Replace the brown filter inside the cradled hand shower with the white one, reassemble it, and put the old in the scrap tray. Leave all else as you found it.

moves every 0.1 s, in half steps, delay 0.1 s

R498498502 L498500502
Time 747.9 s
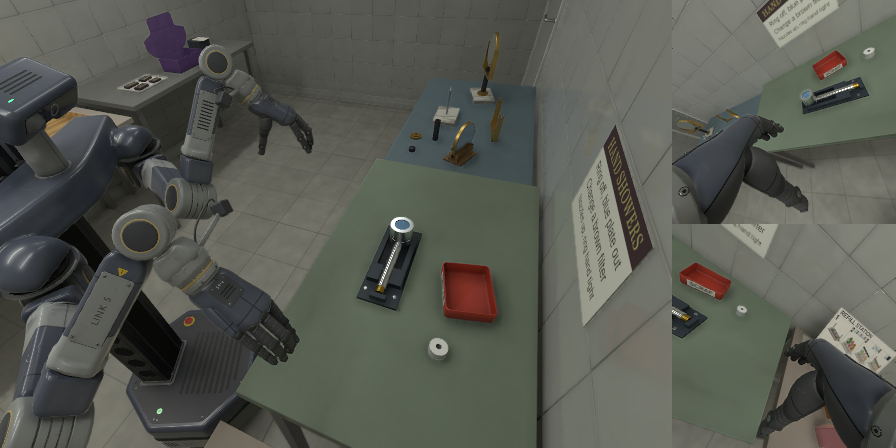C544 R462629323505600503589497454096t515488623i521606624m504606625r487607622l472604602e395624284 L462612435500600500400500499096t515512623i521394624m504394625r487393622l472396602e409621401

R498494502 L498496502
R498488502e502490500 L498488502e500490500
R498476502e500478500 L496476502e500478500
R496466502e500468500 L496468502e500468500
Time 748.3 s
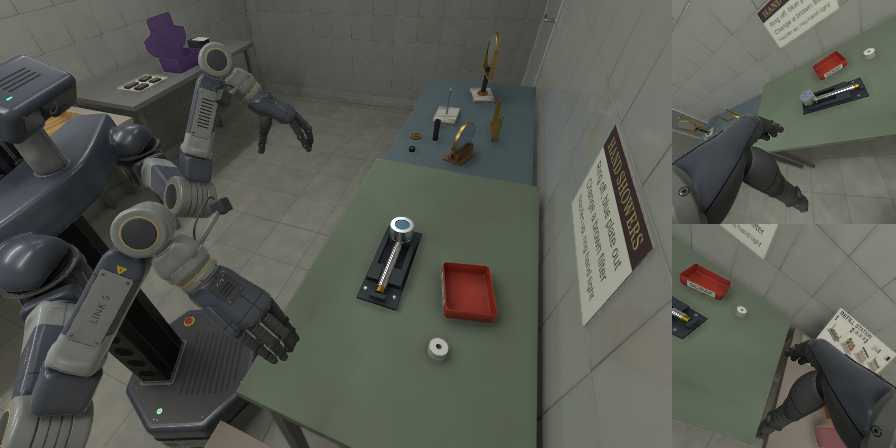C544 R462627323505600503589497454096t515488623i521606624m504606625r487607622l472604602e395623284 L462610435500600500400500499096t515512623i521394624m504394625r487393622l472396602e409620401

R496458502e502462500 L498458502e502460502
R498448502e502454502 L498448502e502452502
R498448502e502452502 L498448502e502452502
R498450502e502454502 L498452502e500454502
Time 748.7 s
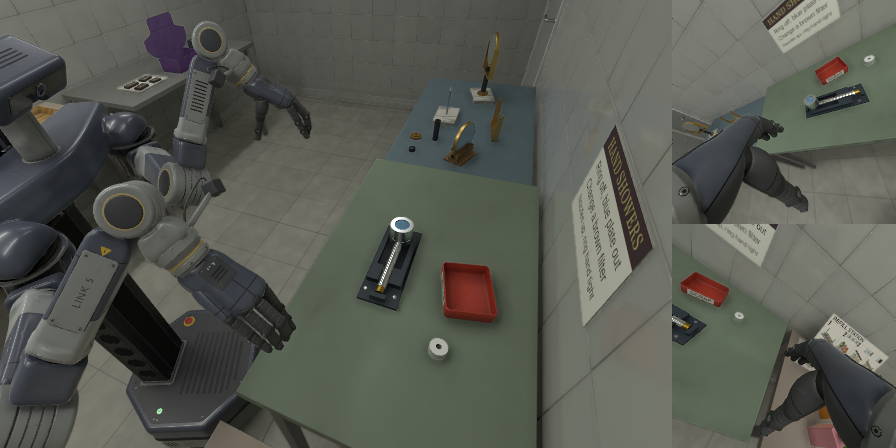C544 R462617322505600503589497454096t515488623i521606624m504606625r487607622l472604602e395614284 L462600435500600500400500499096t515512623i521394624m504394625r487393622l472396602e409611401

R498458502e502462502 L498460502e500460500
R498460502e502464502 L496462502e500462500
R498464502e500466500 L496464504e502466500
R496460504e500462500 L498460504e502462502
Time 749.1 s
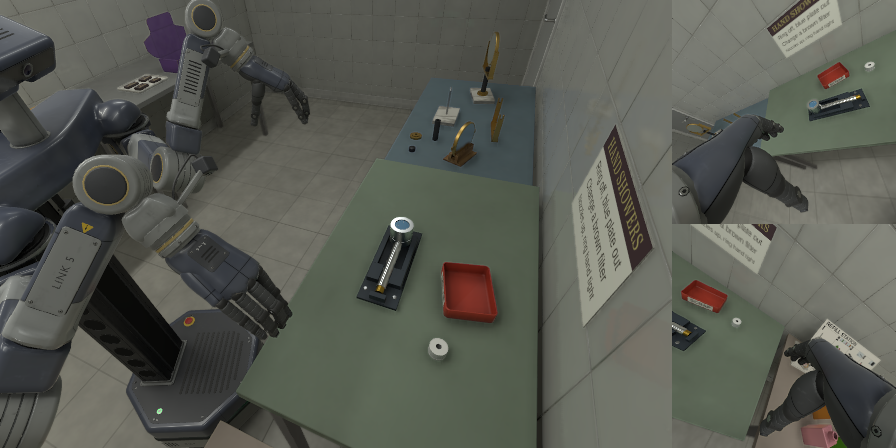C544 R462608322505600503589497454096t515488623i521606624m504606625r487607622l472604602e396605284 L462591435500600500400500499096t515512623i521394624m504394625r487393622l472396602e409602402

R496462502e500464500 L498462502e502464500
R498460502e502462500 L496462502e500462500
R498458502e502460500 L496460502e500460500
R498458502e500458500 L498458502e500460500
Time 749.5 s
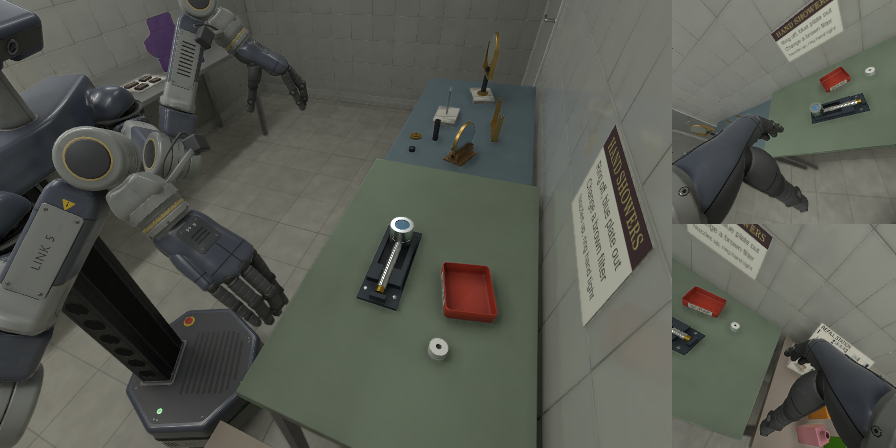C544 R462599323505600503589497454096t515488623i521606624m504606625r487607622l472604602e396596284 L462583435500600500400500499096t515512623i521394624m504394625r487393622l472396602e409593402

R498458502e500460500 L498458502e500460502
R496464502e502468500 L498466502e500466500
R496460504e502464502 L498462502e502464500
R498458504e502460502 L498458502e502460502
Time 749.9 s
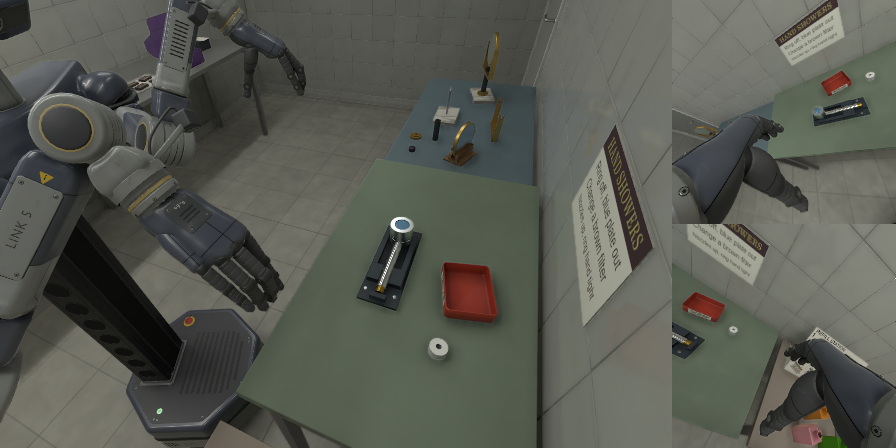C544 R462591322505600503589497454096t515488623i521606624m504606625r487607622l472604602e395588284 L462575435500600500400500499096t515512623i521394624m504394625r487393622l472396602e409585401

R498462502e502464500 L496462504e502464502
R498460502e500462500 L496460504e500462500
R498462502e500462500 L496462502e500462500
R496468502e500468500 L498468502e500468498
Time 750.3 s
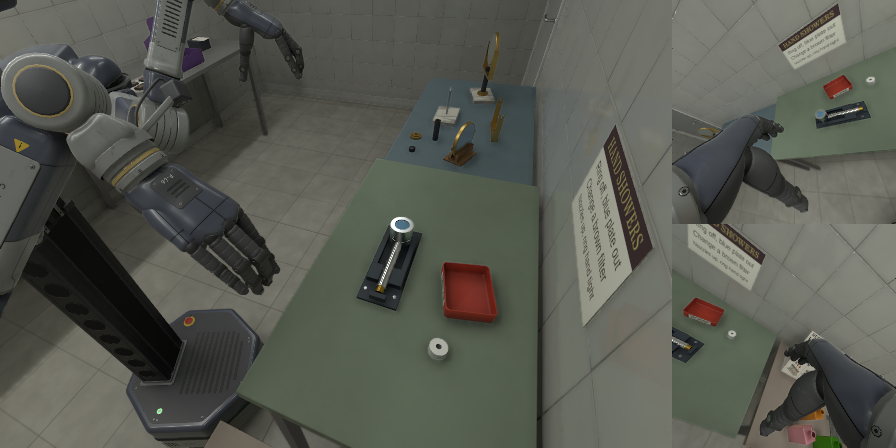C544 R462582323505600503589497454096t515488623i521606624m504606625r487607622l472604602e395579284 L462566435500600500400500499096t515512623i521394624m504394625r487393622l472396602e409576402

R496476502e500476498 L498478502e500478498
Re500488500 L498490502e500490498
R498496502
hold
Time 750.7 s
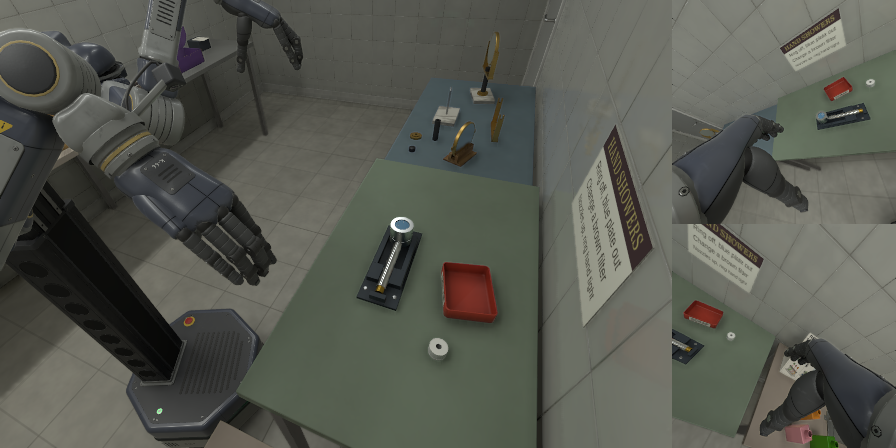C544 R462579323505600503589497454096t515488623i521606624m504606625r487607622l472604602e395574284 L462562435500600500400500499096t515512623i521394624m504394625r487393622l472396602e409571401

hold
hold
hold
Re516518508
Re528532515
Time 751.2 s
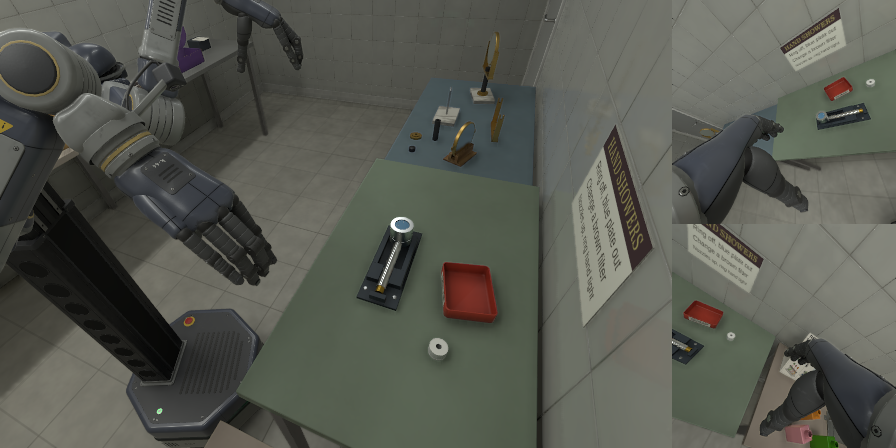C544 R462579322505600503589497454096t515488623i521606624m504606625r487607622l472604602e395574284 L462562435500600500400500499096t515512623i521394624m504394625r487393622l472396602e409571401

Re524530513
hold
hold
hold
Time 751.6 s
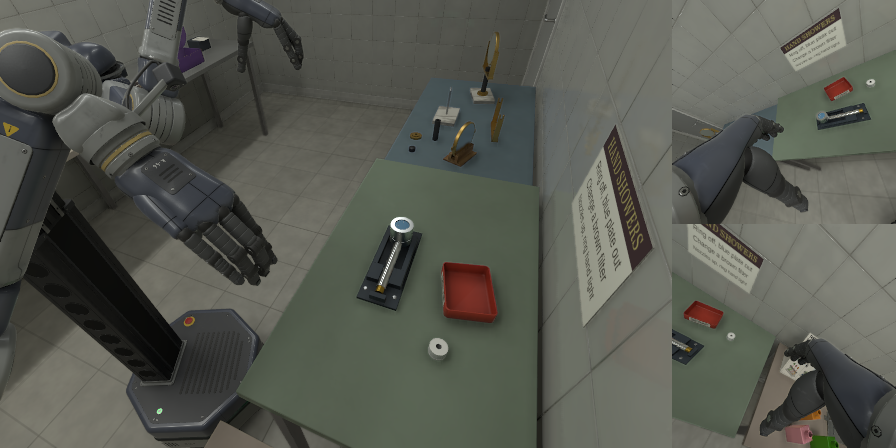C544 R462579323505600503589497454096t515488623i521606624m504606625r487607622l472604602e399579286 L462562435500600500400500499096t515512623i521394624m504394625r487393622l472396602e409571401

hold
hold
B501501499
B507503494
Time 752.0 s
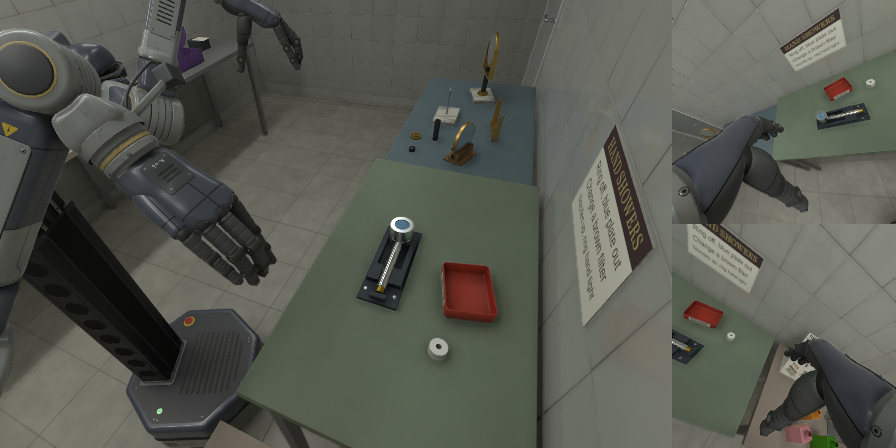C544 R462579322505600503589497454096t515488623i521606624m504606625r487607622l472604602e399579286 L462562435500600500400500499096t515512623i521394624m504394625r487393622l472396602e409571401

B515507487
B524511479
B532515472
B540517466
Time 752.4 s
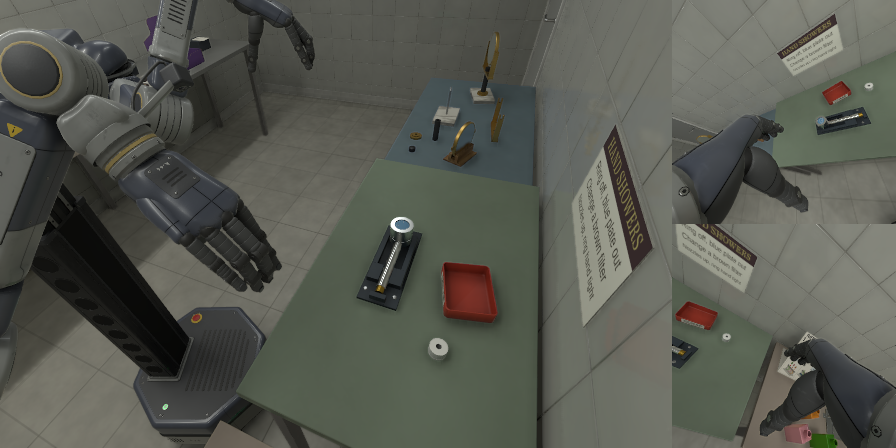C544 R465578320506600503586496450096t515488623i521606624m504606625r487607622l472604602e401579287 L471562432500600500400500504096t515512623i521394624m504394625r487393622l472396602e415571401

B545520461
B549521457
B552522455
B553523454
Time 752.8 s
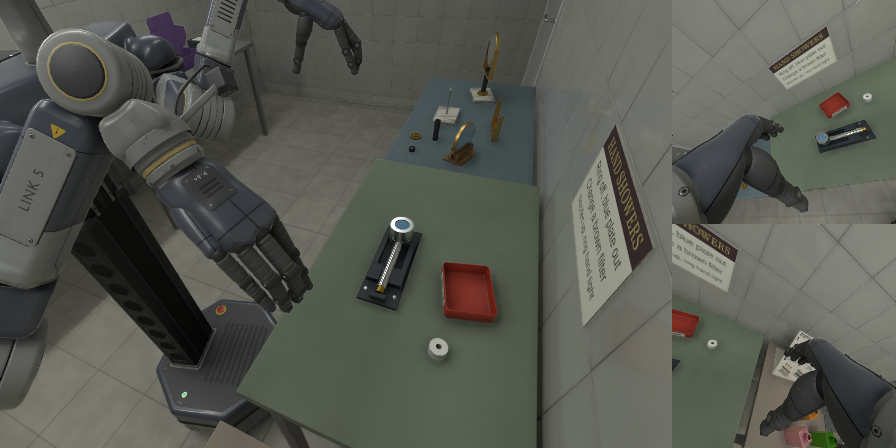C544 R475579314506600502579497439096t515488623i521606624m504606625r487607622l472604602e407579288 L495562424500600500401500516096t515512623i521394624m504394625r487393622l472396602e434571400

B553523454
B551522455
B547520459
B542518463
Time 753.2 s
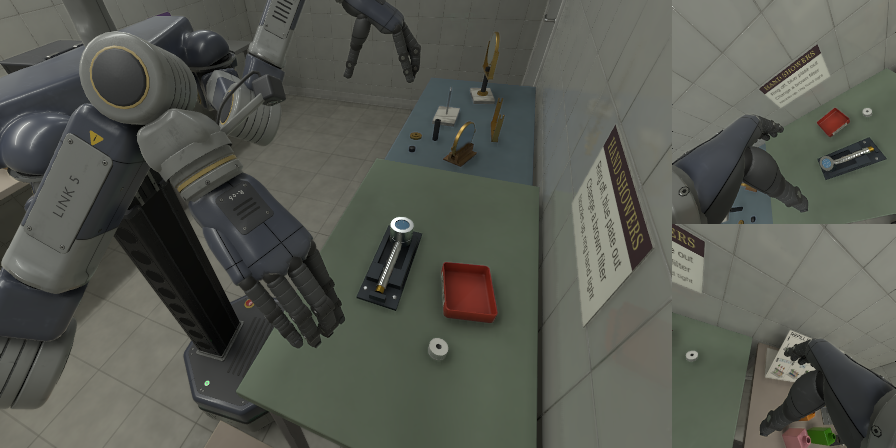C544 R485579305506600501570497429096t515488623i521606624m504606625r487607622l472604602e413579289 L520562412500600500404500529096t515512623i521394624m504394625r487393622l472396602e456571396

L492496502 B536516468
B529513475
B520509482
B511505490
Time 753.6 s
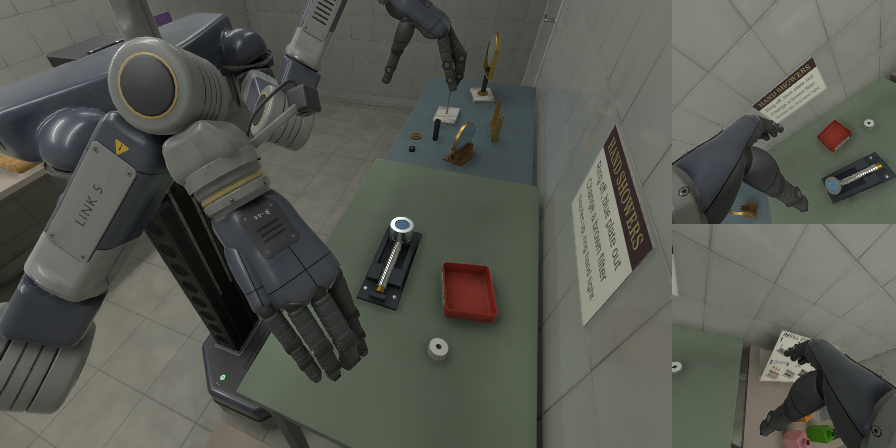C544 R491579298506600500564497423096t515488623i521606624m504606625r487607622l472604602e418579289 L535562401500600500407500538096t515512623i521394624m504394625r487393622l472396602e471571391

hold
hold
hold
hold
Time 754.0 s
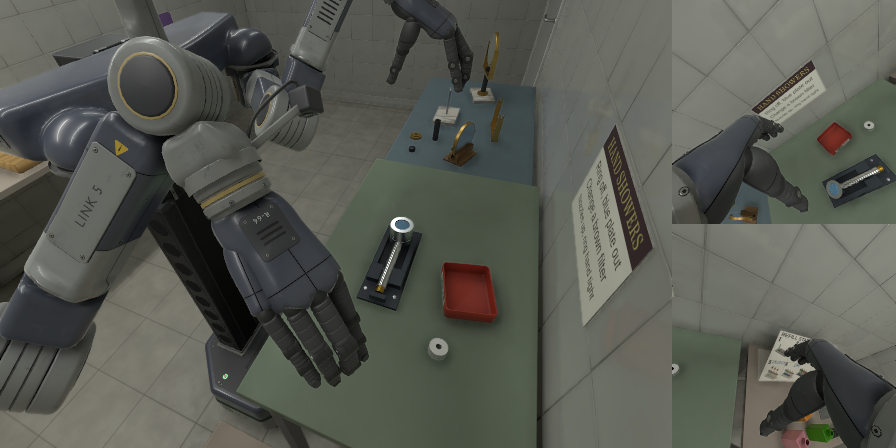C544 R490578297506600500563496422096t515488623i521606624m504606625r487607622l472604602e419579289 L535562400500600500408500539096t515512623i521394624m504394625r487393622l472396602e474571390

hold
hold
hold
hold
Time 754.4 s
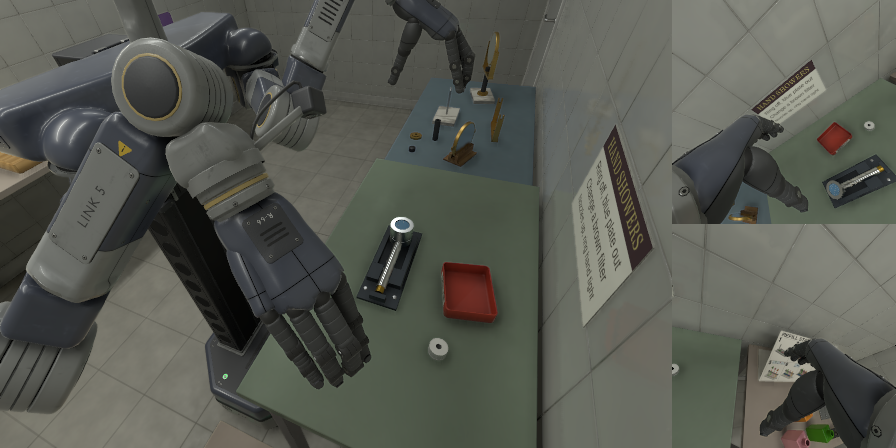C544 R491579297506600500563497422096t515488623i521606624m504606625r487607622l472604602e419579289 L536562400500600500408500539096t515512623i521394624m504394625r487393622l472396602e474571391

hold
hold
hold
Li498500500m500513500r500505501
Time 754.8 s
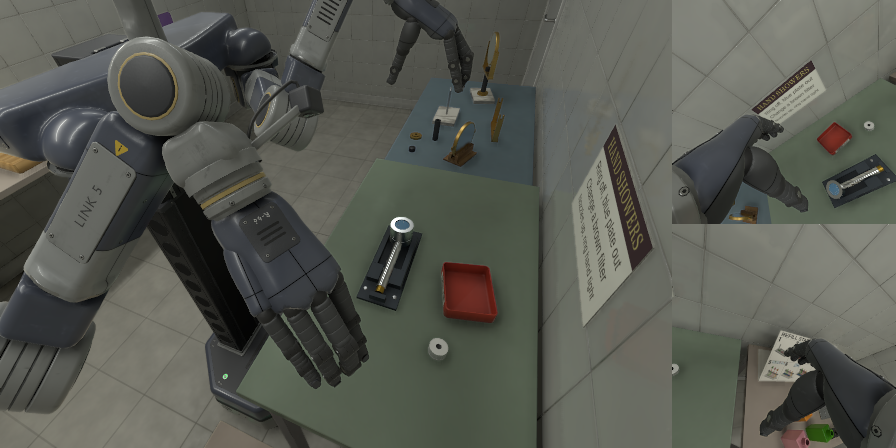C544 R491579297506600500563497422096t515488623i521606624m504606625r487607622l472604602e419579289 L536562400500600500408500539096t515512623i521394624m504394625r487393622l472396602e474571391

Li496500500m500539491r500528499l501515506
Li495500500m501556468r501560478l505546502
Lm502546454r502558452l507563477
Li498500500m502522460r504533448l506546454
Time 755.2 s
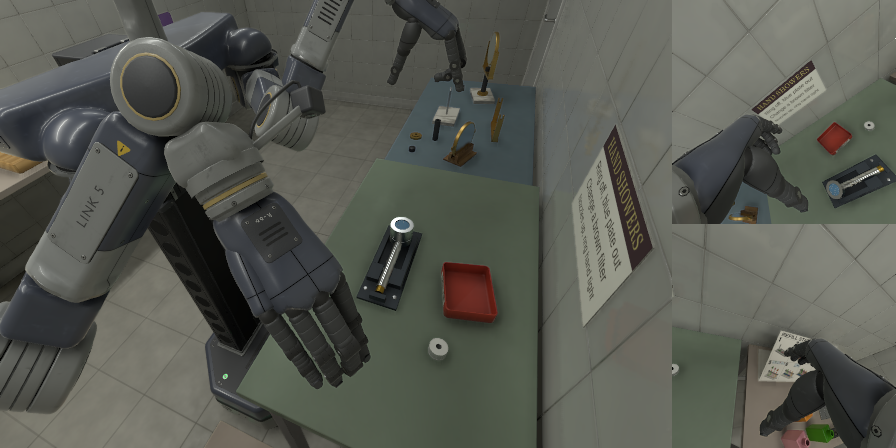C544 R491579297506600500563497422096t515488623i521606624m504606625r487607622l472604602e419579289 L536562400500600500408500539077t515512623i517395624m505444605r486442611l474429608e474571391

Lr502507467l503517460
Ll501500478
Lr500500498
Lr500500499
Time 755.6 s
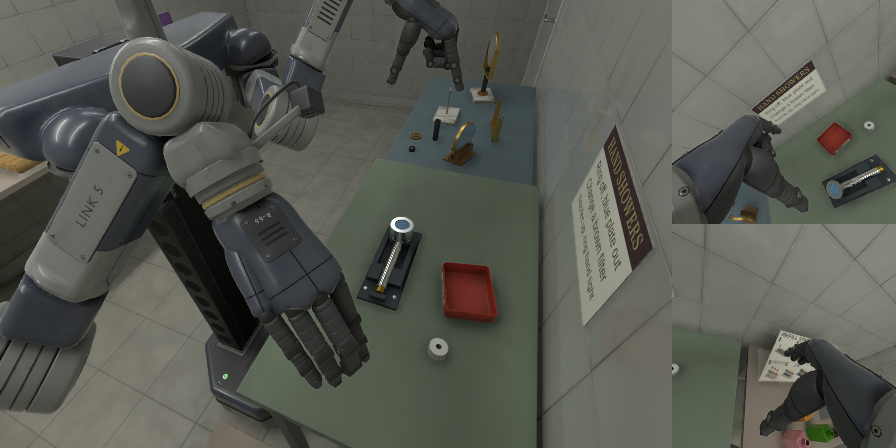C544 R491579297506600500563497422096t515488623i521606624m504606625r487607622l472604602e419579289 L536562400500600500408500539072t515512623i515395624m506456575r490460567l478461562e474571391

Ri498500500m500487500r500495501 Ll500500499
Ri496500500m500461491r500472499l501485506
Ri495500500m501444468r501440477l505454502
Rm502454454r502442452l507437477
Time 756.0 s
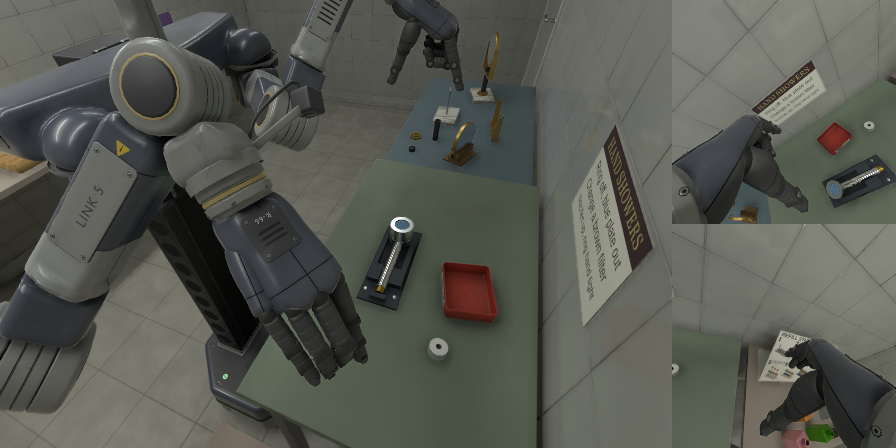C544 R491579297506600500563497422089t515488623i518605624m504578621r487587622l473595607e419579289 L536562400500600500408500539072t515512623i515394624m506456574r490460566l478461560e474571391

Ri498500500m502478460r505467448l506454454
Rr502493468l504483460
Rl501499481
Rr500500497l500501494
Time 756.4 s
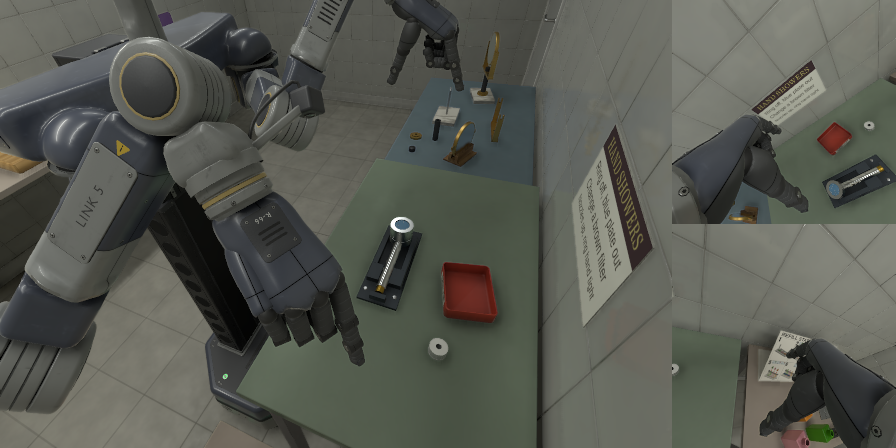C544 R491579297506600500563497422072t515488623i516605624m506544575r490540568l478539565e419579289 L536562400500600500408500539072t515512623i515394624m506456574r490460566l478461560e474571391

R502506510500500498500t500506501i500494501l501500496e496500500 L500504500502500492500t500494502i500506502e488508494
R507524528502498494500t500512501i500489501e484500498 L506512488503500474500t500488501i500511501e466542483
R513544548502496490500t500513501i500488501e476498497 L509522476509500452500i500512501
R518562568504494486500t500513500i500487500e466494495 L515530466514500434500t500497501i500503501
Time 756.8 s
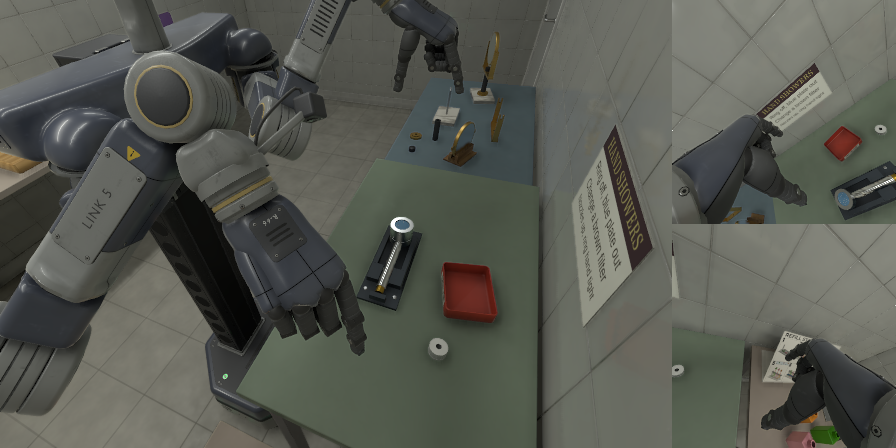C544 R493582301509600501563495423059t515497624i516596625m506544574r490540566l479539560e417579289 L538564398514599502409512539058t515504625i515404626m506456574r490460566l478461560e470574389

R522574579506490482500t500512500i500486500e468496497 L519538460518502424500t500501500i499500500
R526576585506490480500t500513500i500487500e492520498 L521542459522504423500t500494500i500507500
R528576589506488480500t500513500i500487500 L523544459524506425500t501474499i501525499m500500497r500500498l501500498
R528572591505484478500t500511500i500488500 L527548459528510425500t502459496i503539495r500500497l501500497
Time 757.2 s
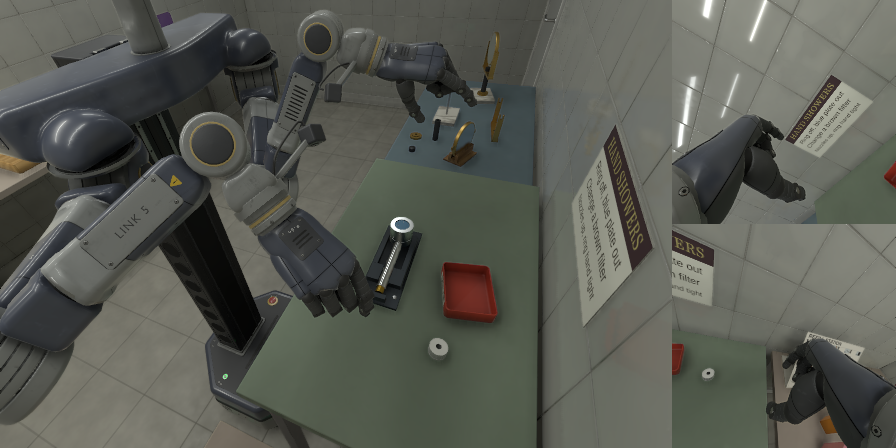C544 R498599318522597505567489427035t515512624i516580625m506544574r490540566l479539560e412579288 L544571389564575515428552546050t515498625i515411626m506456574r490460566l478461560e460609391

R528568591505482476500t500509500i500488500 L527552459534514427500t500505499i500493499m500500501r500500501l501500500
R528566593507480476500t500508500i500489500 L527558459540524429500r500500502l500500501
R528564595509478478500t500509500i500489500 L527560463546532435500
R526560591510478480500t500510500i500495500 L523556477545534451500
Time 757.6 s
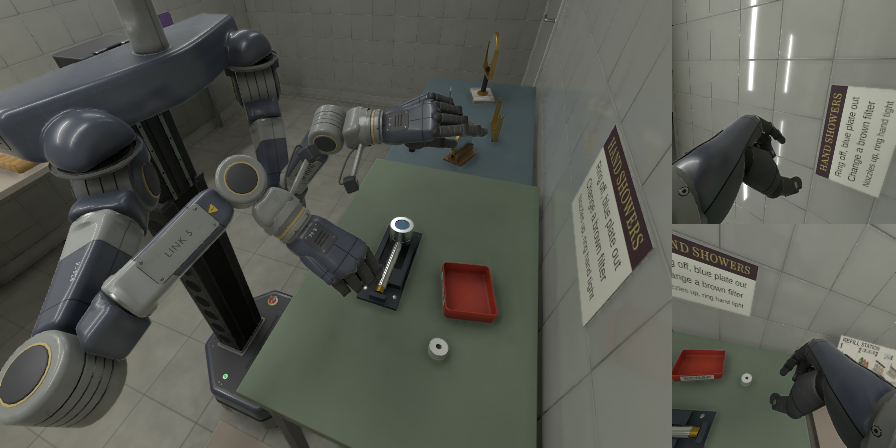C544 R506614338537592514574480436016t515524624i516565625m506544574r490540566l479539560e418595290 L551581379595526517470564570044t516493625i516412626m506456574r490460566l479461559e458641416

R524554583510478484500t500511500i500495500 L520548488539534465500
R526556581512476486500t500504499i500494499e503560524 L516538496535532475500
R530562585516472488500t501515494i503480493m500500497r500501498l500500498e499560528 L512534500534530481500
R530570587520470490500t500503499i500496499m499500500r500501500l500500499e495562530 L510530504532532487500
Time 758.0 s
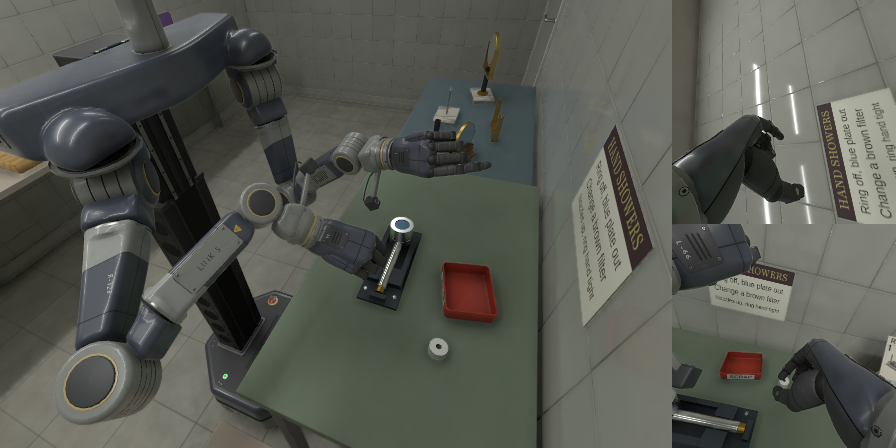C544 R512627357543585529582476449002t515534624i516557625m506544574r490540566l479539560e421610295 L555590375600499496504544590051t515499624i515408625m506456575r490460566l479461559e462651438

R530578585522470491500t501514496i502490496m500500498r500500498l500500498e497558532 L508530506534532491500
R530582581524472495500t502516495i502489495m500500497r500500497l501500497e501552532 L506530510536534493500
R528586575524474497500t500496502i499505502m500500501r500500501l500500501e505544532 L502534514540540495500
R524582563520478500500t500497501i499503501m500499500r499500500l500501500 L497540522548546499500
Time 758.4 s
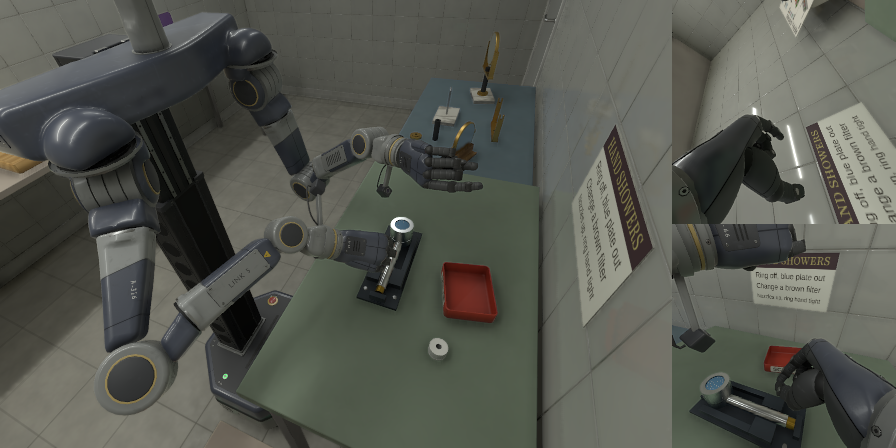C544 R518644377538576552591479464000t515541622i517551623m506544571r490540563l479539557e421622302 L556597376596497471529519594051t515499624i515408625m506456575r490460566l479461559e472651453

R519568546516484500500t500495502i499506502m500500502r500500502l500500502 L491550532560554505500
R513548530512490500500m500500502r500500501l500500501 L483558542568556516500
R504522512 L473566555571548528500
Rm500500501 L468570563569534540500
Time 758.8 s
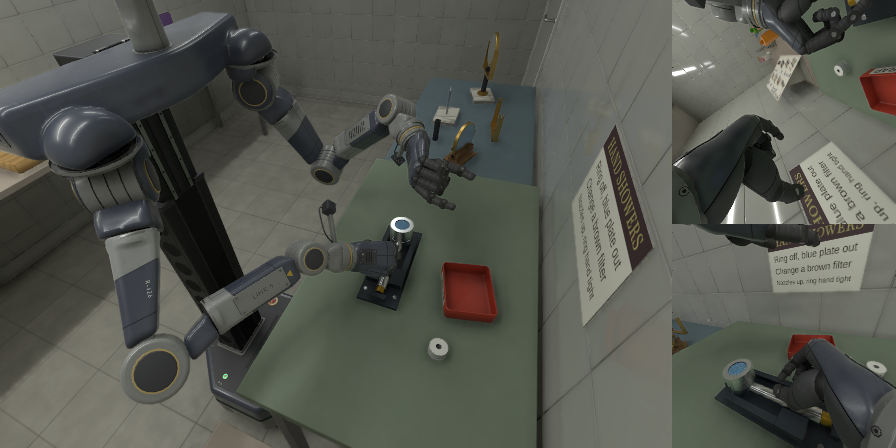C544 R522657387532570564594483472000t515536624i516557625m506544574r490540565l479539559e422629308 L553610382577523441563483576051t515499624i515408625m506456575r490460566l479461559e486644463

R498498496 L464572567567518552500
L464574567566504560500
L464578563562494565500e540458515
L465580561558486567500e537454533
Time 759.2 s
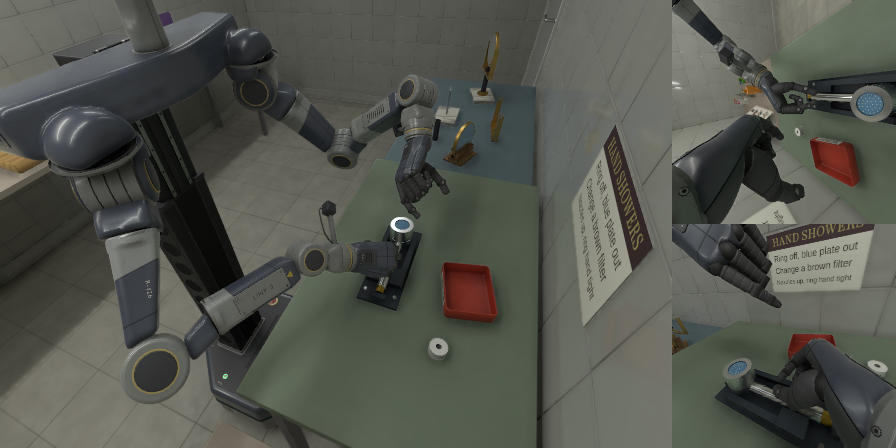C544 R522657387532570564594482472000t515535625i516557625m506544575r490540566l479539559e422629308 L544628396550575457579480557051t515499624i515408625m506456575r490460566l479461559e498634467

L467584559554482567500e531452545
L471580555546480561500e525458541
L477566543533484549500e517468530
L485544528521488533500e510478516
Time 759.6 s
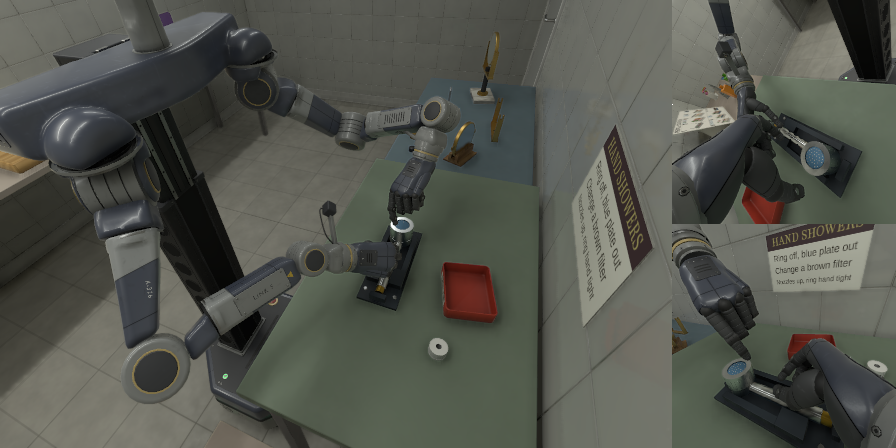C544 R522657386532570564594482472000t515535625i516557625m506544575r490540566l479539559e422629308 L536647410511599493577496563051t515499624i515408625m506456575r490460566l479461559e505625476

L492518512e506488506
L494504502502500504500
hold
L498498498
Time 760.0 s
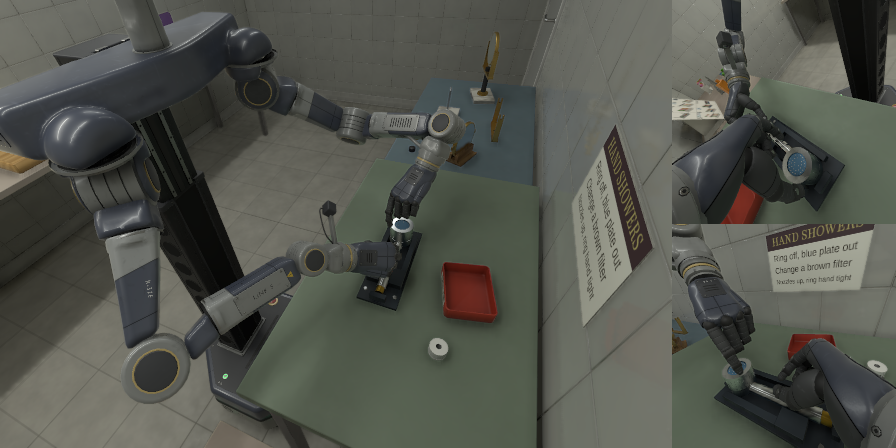C544 R522657386532570564594482472000t515535625i516557625m506544575r490540566l479539559e422629308 L534652412499600500575500566051t515499624i515408625m506456575r490460566l479461559e506622478

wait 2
L498498500
hold
R496498502
L498498500
R498498500
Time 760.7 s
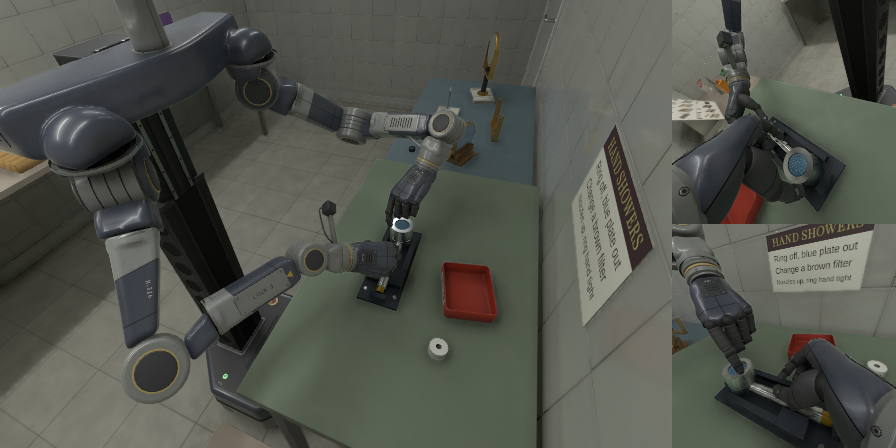C544 R522657387532570564594482472000t515535625i516557625m506544575r490540566l479539559e422629308 L534652412500600500576500566051t515499624i515408625m506456575r490460566l479461559e506622478

hold
R500504502 L498502500500508500500e508488500
R500512504 L498506500500520500500e518472502
R502522508 L498512500500540498500e532452493
R504530510 L500518502500560498500e540436481
